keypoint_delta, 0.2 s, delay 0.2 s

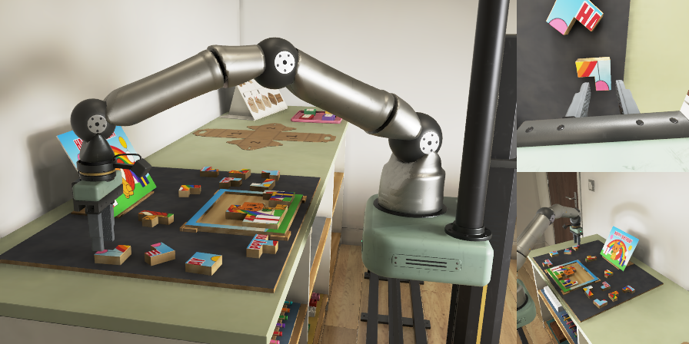R -287 389 943, 0 100 0, -14 0 -99, 37. Camera 1242, 0 26 96, 100 0 0

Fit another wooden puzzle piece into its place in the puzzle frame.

R499503501499500500499500500
